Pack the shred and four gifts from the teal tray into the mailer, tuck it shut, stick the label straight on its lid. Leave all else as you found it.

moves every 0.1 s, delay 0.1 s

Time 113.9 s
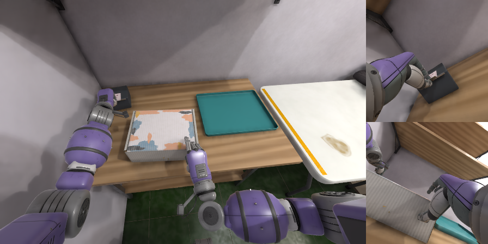C551 R503619314477554581496416554044t515506624i515587625m506543575r490540566e587591258 L414620381483580558523560424000t515462625i517447626m506457574r490460566e432591260 E491552

Lt501493497i502511496m500500497r500500497
R501500493 L500495498t501490496i502514495
R502499483 L502487494m500500497r500500497
R509500475e508498491 L503478489m500500497r500500497
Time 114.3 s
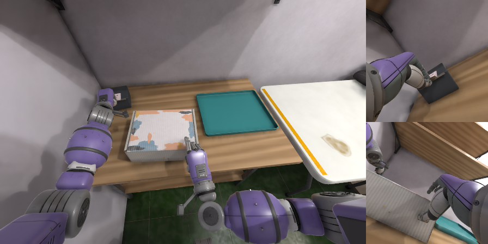C551 R503619313477554581496416554044t515506624i515587625m506543575r490540566e587591257 L414620381483580558523560424000t515460624i517449625m506457572r490460564e431591260 E491552

R519503472e515493489 L504471486i502511496m500500497
R529506473e522489487 L505468486m500500497r500500497
R535509476e525485487 L505469486m500500497
R533509481 L503479490m500500497r500499497
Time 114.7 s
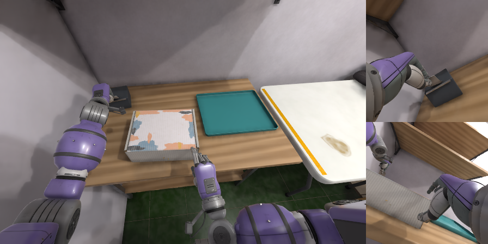C551 R510620302477554581496416554044t515506624i515587625m506543575r490540566e593588253 L416608376482580558523560424000t515460624i517450625m506456568r490460560e427593255 E491552

R527506486 L501490495
R517504492 Lm500500497r500499498
R507502497
L500500501
